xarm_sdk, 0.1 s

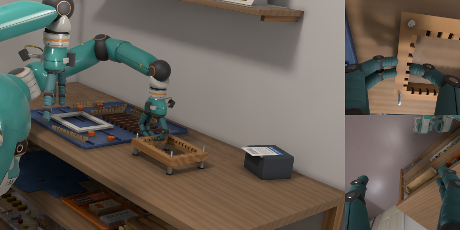R 292 -329 270, 0 0 -100, 0 100 0, 126, tips 0 -75 146, 12 74 147, -12 74 147. L 550 187 47, 0 0 -100, 65 -76 0, 19, tips 0 20 130, 12 -15 130, -12 -16 131. Base. Camera 496 -1645 637, 6 96 -26, 99 -3 11
right.set_servo_cartesian([292.0, -328.8, 269.5, 179.9, 0.0, -180.0])
right.set_gripper_position(850)
right.move_thumb(0.0, -74.9, 145.6)
right.move_index(11.5, 73.6, 146.7)
right.move_middle(-11.5, 73.6, 146.7)
left.set_servo_cartesian([549.7, 187.2, 47.2, 179.9, 0.1, 40.9])
left.set_gripper_position(125)
left.move_thumb(0.0, 20.0, 129.6)
left.move_index(11.5, -15.0, 130.3)
left.move_middle(-11.5, -16.3, 130.7)
base.move(0.0, 0.0, 0.0)

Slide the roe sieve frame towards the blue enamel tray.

right.set_servo_cartesian([291.9, -328.7, 269.6, 180.0, 0.0, -180.0])
left.set_servo_cartesian([545.9, 221.8, 48.2, 180.3, 0.4, 40.4])
left.set_gripper_position(24)
left.move_thumb(0.0, 8.5, 122.8)
left.move_index(11.5, -6.2, 124.9)
left.move_middle(-11.5, -6.3, 124.9)
base.move(0.0, 0.1, 0.0)
